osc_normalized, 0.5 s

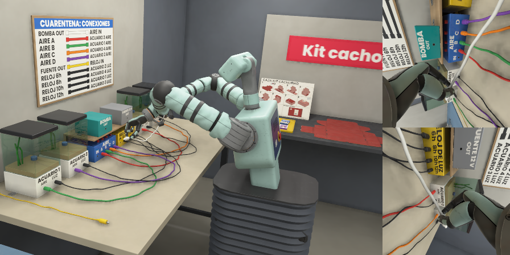R 597 -259 963, 0 -71 -70, 100 0 0, 0, tips 13 31 103, 14 47 104, 5 38 53. L 596 134 963, 0 71 -71, -100 0 0, 0, tips 13 -31 104, 13 -48 105, 6 -37 54. Base. Camera -127 1464 1501, 30 -91 -30, -94 -33 7

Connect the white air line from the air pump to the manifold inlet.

[-0.002, 0.002, 0.002, 0.000, 0.000, 0.000, 1.00, 0.000, 0.000, 0.000, 0.000, 0.000, 0.000, 0.000, 0.000, 0.000, -0.002, 0.002, 0.001, 0.000, 0.000, 0.000, 1.00, 0.000, 0.000, 0.000, 0.000, 0.000, 0.000, 0.000, 0.000, 0.000, 0.158, 0.188, 0.000]
